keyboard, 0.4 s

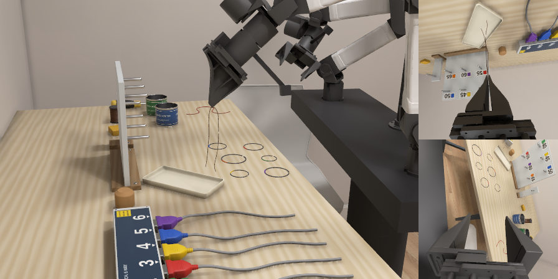R 250 304 1479, -55 63 -56, -80 -58 14, 75. L 10 277 1021, -73 68 -8, 11 0 -99, 1. Camera 476, 0 33 94, 100 0 0

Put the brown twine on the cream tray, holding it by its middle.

L> x1
